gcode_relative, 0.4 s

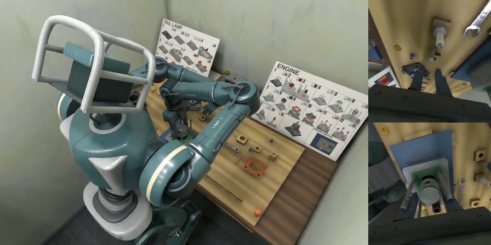R 309 10 145, 0 -17 -99, 100 0 0, 54. L 501 15 87, 0 50 -87, -100 0 0, 25. Base. Camera -129 -464 947, 45 46 -77, 66 -75 -7

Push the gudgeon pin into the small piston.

T1 G91 G1 X-0.3 Y0.0 Z22.0
T2 G91 G1 X-0.2 Y-9.2 Z-0.1
